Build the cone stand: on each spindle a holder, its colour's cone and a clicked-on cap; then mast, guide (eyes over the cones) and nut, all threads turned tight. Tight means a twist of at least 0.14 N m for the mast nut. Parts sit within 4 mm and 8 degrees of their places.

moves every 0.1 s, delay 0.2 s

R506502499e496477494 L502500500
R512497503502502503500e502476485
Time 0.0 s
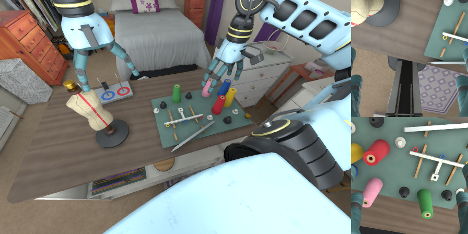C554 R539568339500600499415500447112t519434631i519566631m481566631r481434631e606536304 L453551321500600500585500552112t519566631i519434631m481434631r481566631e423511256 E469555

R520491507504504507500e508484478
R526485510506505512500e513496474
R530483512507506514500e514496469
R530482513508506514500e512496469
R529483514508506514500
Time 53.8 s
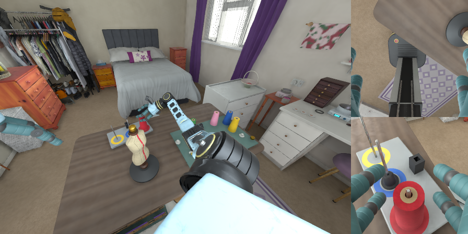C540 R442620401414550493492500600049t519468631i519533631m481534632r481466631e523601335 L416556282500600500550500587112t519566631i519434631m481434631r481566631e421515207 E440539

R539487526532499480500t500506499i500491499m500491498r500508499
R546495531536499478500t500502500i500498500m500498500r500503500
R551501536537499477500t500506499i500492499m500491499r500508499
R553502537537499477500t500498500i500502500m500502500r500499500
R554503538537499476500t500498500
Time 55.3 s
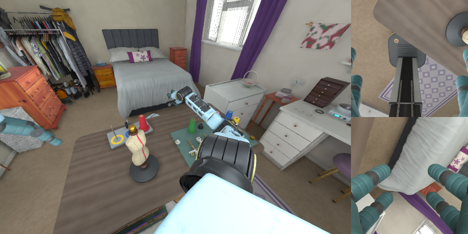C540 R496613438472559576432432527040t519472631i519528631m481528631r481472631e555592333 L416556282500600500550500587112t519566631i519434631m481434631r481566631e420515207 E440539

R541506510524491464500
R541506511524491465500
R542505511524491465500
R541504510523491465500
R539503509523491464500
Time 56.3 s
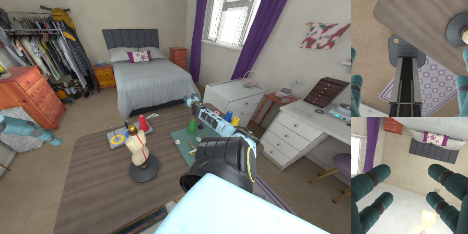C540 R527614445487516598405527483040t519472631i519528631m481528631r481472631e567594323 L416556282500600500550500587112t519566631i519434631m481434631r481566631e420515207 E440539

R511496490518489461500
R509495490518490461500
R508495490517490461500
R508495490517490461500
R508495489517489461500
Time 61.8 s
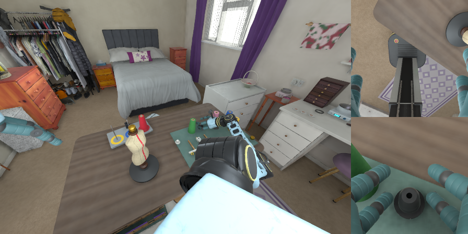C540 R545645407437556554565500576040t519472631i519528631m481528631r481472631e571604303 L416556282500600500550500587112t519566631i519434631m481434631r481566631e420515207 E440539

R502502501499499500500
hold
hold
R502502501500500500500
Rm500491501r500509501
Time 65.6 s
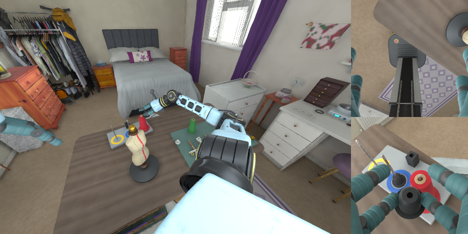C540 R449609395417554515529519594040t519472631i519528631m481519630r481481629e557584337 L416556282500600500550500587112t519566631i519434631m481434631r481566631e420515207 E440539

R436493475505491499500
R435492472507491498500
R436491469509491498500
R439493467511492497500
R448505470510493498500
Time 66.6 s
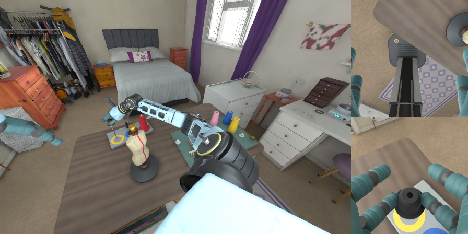C540 R403609375418557508510500600040t519472631i519528631m481519630r481481629e522590343 L416556282500600500550500587112t519566631i519434631m481434631r481566631e421515207 E440539

hold
R502501500
R502502500
R502505501
R503507501500500501500
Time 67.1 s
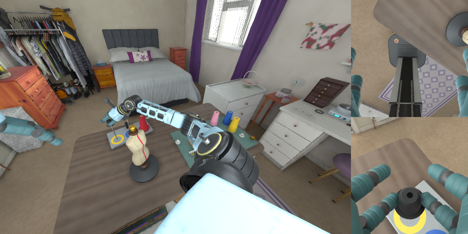C540 R402610374418557508510500600040t519472631i519528631m481519630r481481629e521590342 L416556282500600500550500587112t519566631i519434631m481434631r481566631e421515207 E440539

R503508501
R503508501
R503508500
R503508500
R503508500
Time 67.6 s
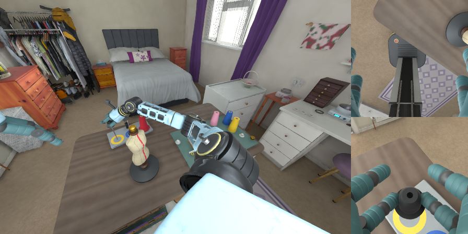C540 R402612374418556508510500600040t519472631i519528631m481519630r481481629e521591342 L416556282500600500550500587112t519566631i519434631m481434631r481566631e421515207 E440539

R503507501
hold
hold
hold
hold
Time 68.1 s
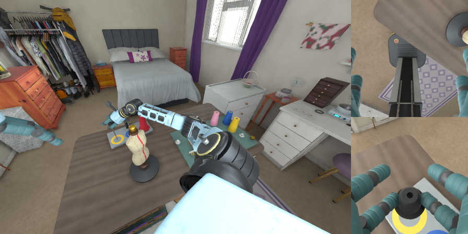C540 R402615374418556508510500600040t519472631i519528631m481519630r481481629e521592341 L416556282500600500550500587112t519566631i519434631m481434631r481566631e421515207 E440539

hold
R502500500
hold
R503500500
R503500500
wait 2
R503518500
R503536500
R503550500
R502554500
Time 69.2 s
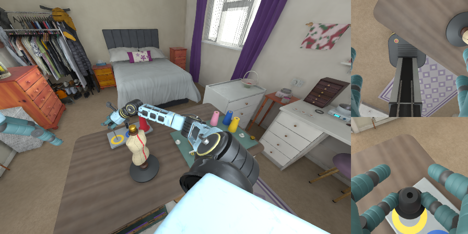C540 R402617374418556508510500600040t519472631i519528631m481519630r481481629e521592341 L416556282500600500550500587112t519566631i519434631m481434631r481566631e421515207 E440539

R502552500
R503549500
R503539500
R503529499
R503516500
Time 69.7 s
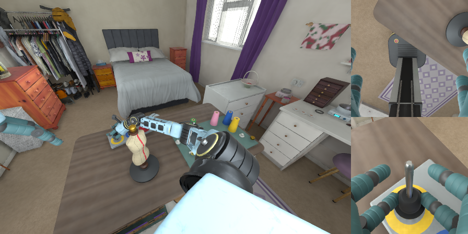C540 R402638374418556508509500600040t519472631i519528631m481519630r481481629e519598337 L416556282500600500550500587112t519566631i519434631m481434631r481566631e421515207 E440539

hold
hold
hold
hold
Rm500505500r500496500
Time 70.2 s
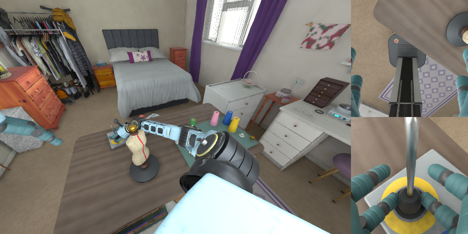C540 R402643374418556508510499600040t519472631i519528631m481519630r481481629e517600335 L416556282500600500550500587112t519566631i519434631m481434631r481566631e421515207 E440539

Rm500511500r500489500
Rm500511499r500490499
Rm500512499r500489499
Rm500505501r500494501
Rm500500502r500498502
Rr500501502
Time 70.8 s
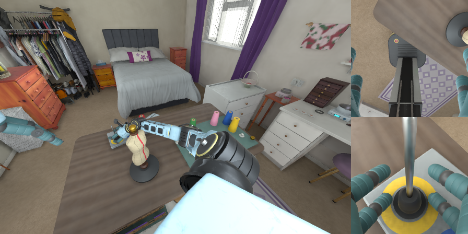C540 R402644374418556508510500600040t519472631i519528631m481532629r481470629e518600335 L416556282500600500550500587112t519566631i519434631m481434631r481566631e421515207 E440539

hold
hold
R502477500t500493500i500507500m500504500r500496500e493497502
R502454500
R502435500t500495500
R505431500
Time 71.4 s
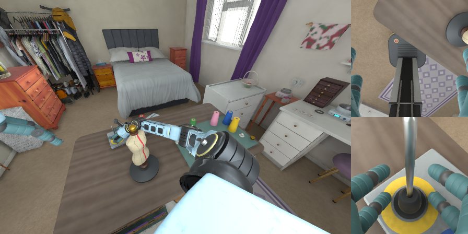C540 R402642374418556508510500600042t519470631i519529631m481531631r481469631e518600335 L416556282500600500550500587112t519566631i519434631m481434631r481566631e421515207 E440539

R514434501500501499500
R527440504501503498500
R544457506502508495500
R559475508503512492500e537480509
R569491509503514490500
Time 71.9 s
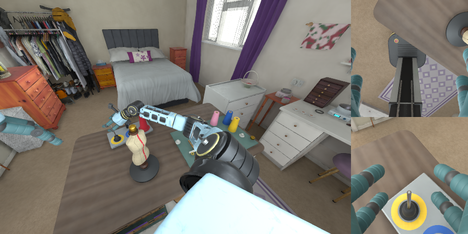C540 R405615375419557510511499599052t519466631i519534631m481534631r481466631e524591342 L416556282500600500550500587112t519566631i519434631m481434631r481566631e421515207 E440539

R573499510503514489500
R576503510503514489500
R577504511504515489500
R573504508504515490500e532401499
R570504507503516491500e518398492
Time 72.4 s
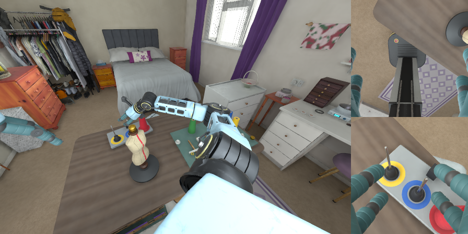C540 R431609378430566527528492596053t519466631i519534631m481534631r481466631e547577345 L416556282500600500550500587112t519566631i519434631m481434631r481566631e420515207 E440539

R571503509502519493500
R573502510502522495500
R573503511502525496500
R574503512502526496500
R573503512502526496500
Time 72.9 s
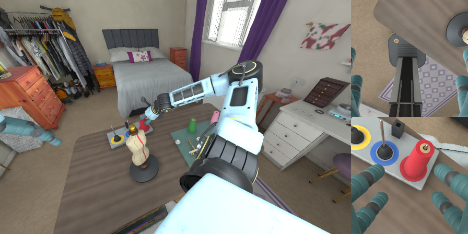C540 R459610382447572545550483585053t519466631i519534631m481534631r481466631e558536340 L416556282501600500550500587112t519566631i519434631m481434631r481566631e421515207 E440539

R573504512502526496500
R572504512503526496500
R572504512503527496500
R572503512502528498500
R573503512502530500500
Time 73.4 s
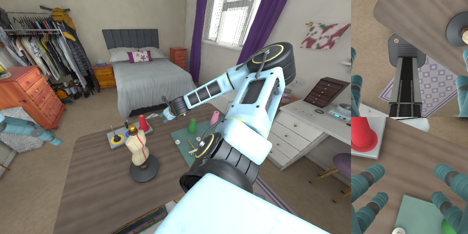C540 R488611387470572562576478561053t519466631i519534631m481534631r481466631e565525330 L416556282500600500550500587112t519566631i519434631m481434631r481566631e420515207 E440539

R573503512502531502500
R573503512503531503500
R573503512502531504500
R573503511502531504500
R573504511502532503500
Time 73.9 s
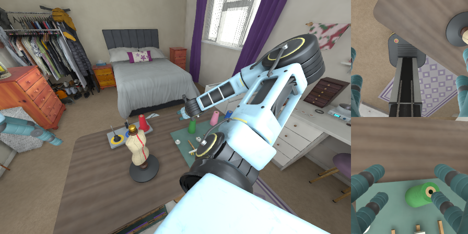C540 R518611392498570571594478525053t519466631i519534631m481534631r481466631e569521322 L416556282500600500550500587112t519566631i519434631m481434631r481566631e420515207 E440539

R572504511502532503500
R573503511502532504500
R573503511502531505500
R573503510502531505500
R573503510502531506500
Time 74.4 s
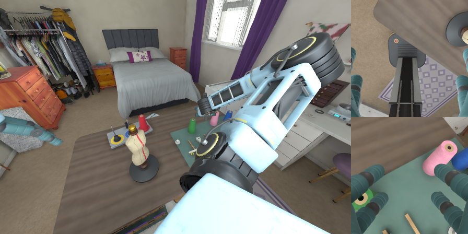C540 R547612396525569568597483481053t519466631i519534631m481534631r481466631e572520318 L416556282500600500550500587112t519566631i519434631m481434631r481566631e420515207 E440539

R573503510501532506500
R573504509501532507500e497504508
R572504509501532507500e493504513
R572504509501531507500
R567508509501529506500
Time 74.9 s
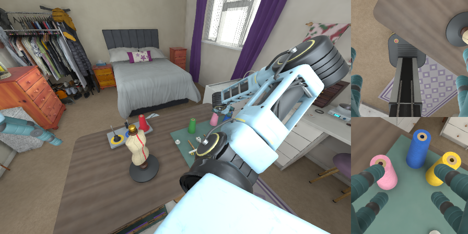C540 R577612400546570554580492441053t519466631i519534631m481534631r481466631e573522318 L416556282500600500550500587112t519566631i519434631m481434631r481566631e420515207 E440539

R559513508501525505500
R541513505501517503500
R523509503
hold
R503502501500501500500
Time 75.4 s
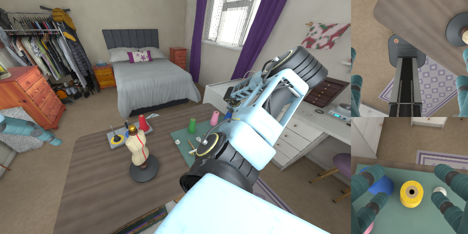C540 R602615402557574535552500415053t519466631i519534631m481534631r481466631e572527324 L416556282500600500550500587112t519566631i519434631m481434631r481566631e420515207 E440539

hold
hold
hold
hold
hold
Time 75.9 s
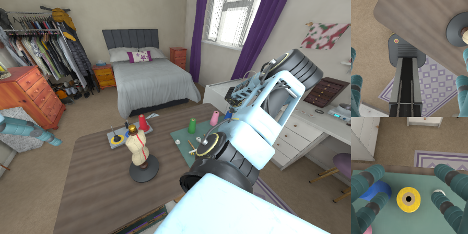C540 R604616402558574533550500413053t519466631i519534631m481534631r481466631e572528324 L416556282500600500550500587112t519566631i519434631m481434631r481566631e420515207 E440539

R502503501
R502504501
hold
R502503501
hold
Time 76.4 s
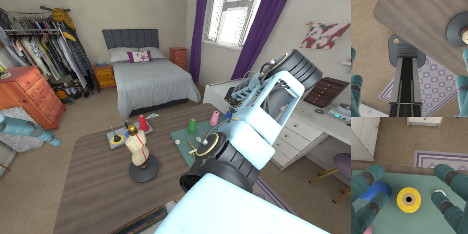C540 R604616402558574533550500413053t519466631i519534631m481534631r481466631e572528325 L416556282500600500550500587112t519566631i519434631m481434631r481566631e420515207 E440539

hold
R502512501
R501521501
R501527502
R501526502
R502522501
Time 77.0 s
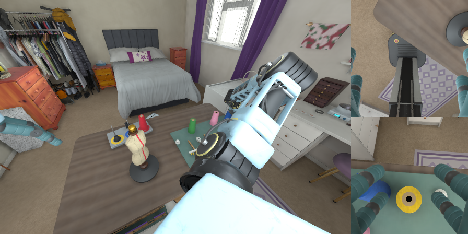C540 R604620403558574533550500413053t519466631i519534631m481534631r481466631e572530326 L416556282500600500550500587112t519566631i519434631m481434631r481566631e420515207 E440539

R502519500
R502512500
hold
hold
R502503501
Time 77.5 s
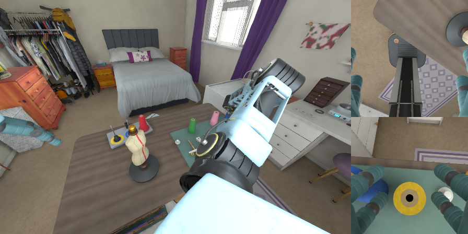C540 R604627403558574533550500413053t519466631i519534631m481534631r481466631e571534329 L416556282500600500550500587112t519566631i519434631m481434631r481566631e420515207 E440539

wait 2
Rm500488500r500511501
Rm500485498r500516498
Rm500482496r500517496
Rm500482495r500518495
Rr500517495
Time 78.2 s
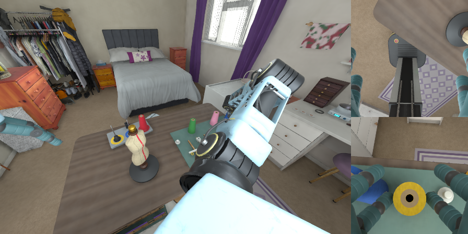C540 R604628403558574533550500413053t519466631i519534631m481526631r481474631e570535330 L416556282500600500550500587112t519566631i519434631m481434631r481566631e420515207 E440539

hold
hold
Rm500483494
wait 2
R495481500
R488463498500501503500
R481460496503506514500e511475473
R476471493505511527500e518485470
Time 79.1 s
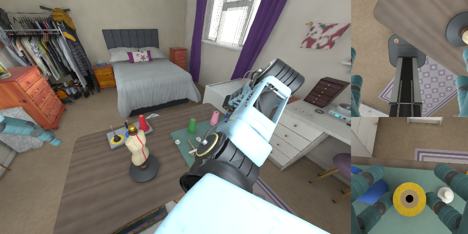C540 R604627402558574533550500413053t519466631i519534631m481525630r481475630e570534329 L416556282500600500550500587112t519566631i519434631m481434631r481566631e420515207 E440539

R469484492506515536500e522495469
R462490492507517540500
R457493492507517540500
R454494491507517541500
R452494490507516541500
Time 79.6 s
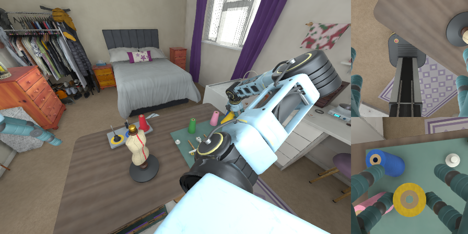C540 R592615400535588531533520408053t519466631i519534631m481525630r481475630e578528317 L416556282500600500550500587112t519566631i519434631m481434631r481566631e420515207 E440539

R451495489507517541500
R451495489507517541500
R451496489506517541500e518522472
R449496490504518540500e515522476
R448496490501519539500
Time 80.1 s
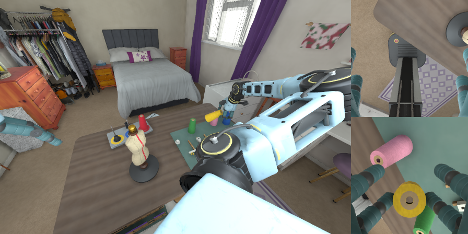C540 R570612396492592538493537408053t519466631i519534631m481525630r481475630e586533305 L416556282500600500550500587112t519566631i519434631m481434631r481566631e420515207 E440539

R445494490497521538500
R444494489494522538500
R443493489492522538500
R443493489491522538500
R442492489491522537500
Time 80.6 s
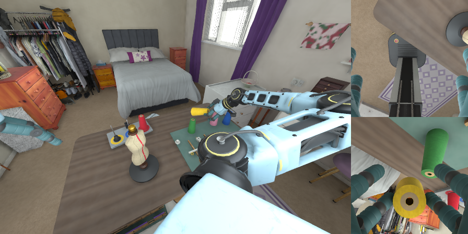C540 R547609391457577547450523417053t519466631i519534631m481525630r481475630e591541296 L416556282500600500550500587112t519566631i519434631m481434631r481566631e420515207 E440539

R441491489491522537500
R441491489491522537500
R440490489491522538500
R440489490490523537500
R439487490488523536500
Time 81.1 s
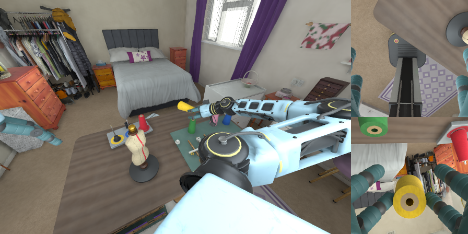C540 R521605387439556556425480437053t519466631i519534631m481525630r481475630e592544295 L416556282500600500550500587112t519566631i519434631m481434631r481566631e420515207 E440539

R439485490483522533500
R438484490479521531500
R438484490475520529500
R437484490474520528500
R438483490474519528500
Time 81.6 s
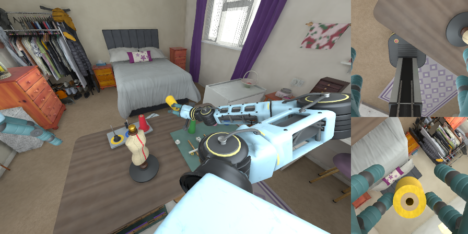C540 R495599383436537568431434471053t519466631i519534631m481525630r481475630e589544307 L416556282500600500550500587112t519566631i519434631m481434631r481566631e420515207 E440539

R439482490474519528500
R440481492474519528500
R440480493474519528500
R440480494473519527500
R440479494472518525500
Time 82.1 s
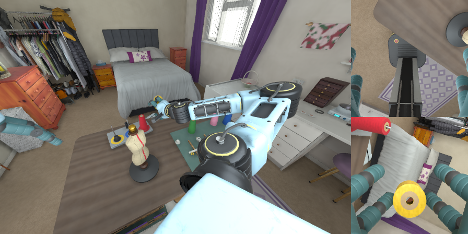C540 R469591380441539571462409518053t519466631i519534631m481525630r481475630e577549328 L416556282500600500550500587112t519566631i519434631m481434631r481566631e420515207 E440539

R439479496469516520500
R437478496465512516500
R436478497462510513500
R435478496460508511500
R435478497460508511500
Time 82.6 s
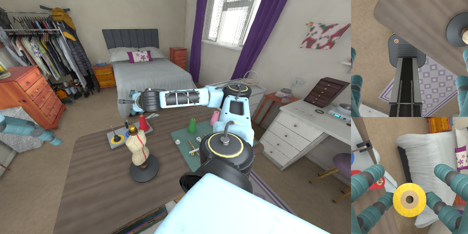C540 R443583378445551566501421561053t519466631i519534631m481525630r481475630e553557346 L416556282500600500550500587112t519566631i519434631m481434631r481566631e421515207 E440539

R437480498460508511500e419497506
R443485500460508512500e427496500
R451493501461508511500
R460510501470506509500
R468528501481504507500
